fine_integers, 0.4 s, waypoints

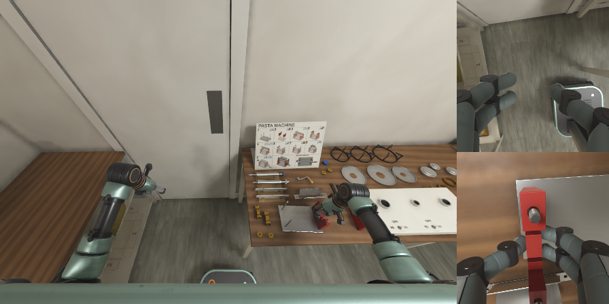R 397 -450 74, 0 6 -100, 4 100 6, 9, tips 0 -13 144, 12 14 146, -12 14 146. L 458 329 197, 24 0 -97, -16 -99 -4, 36, tips 0 27 146, 12 -26 147, -12 -26 147. Base. Head 0 49. Camera 131 -1 843, 65 0 -76, 0 -100 0
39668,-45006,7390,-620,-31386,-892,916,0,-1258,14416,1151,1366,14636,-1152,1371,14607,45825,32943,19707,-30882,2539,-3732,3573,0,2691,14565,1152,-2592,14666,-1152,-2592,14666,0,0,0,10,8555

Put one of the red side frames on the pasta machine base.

39666,-45060,6782,-587,-31394,-859,0,0,1753,12612,1152,-1529,13039,-1152,-1427,13110,45784,32927,19727,-30905,2549,-3691,3639,0,2680,14595,1152,-2653,14684,-1152,-2653,14684,-11,-12,0,24,8550
